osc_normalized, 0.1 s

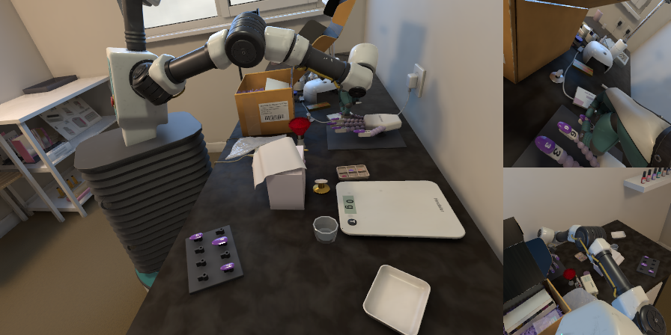R 613 -429 801, -2 2 -100, 55 84 1, 1, tips 18 34 106, 19 56 108, 7 44 65, -10 42 58, -21 41 52. Base. Camera -16 -1055 1195, 32 77 -55, 87 -47 -16

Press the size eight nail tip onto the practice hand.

[0.000, 0.000, 0.000, 0.000, 0.000, 0.000, 1.00, 0.000, 0.000, 0.000, 0.000, 0.000, 0.000, 0.000, 0.000, 0.000, 0.000, 0.000, 0.000, 0.000, 0.000, 0.000, 0.000, 0.000, 0.000]
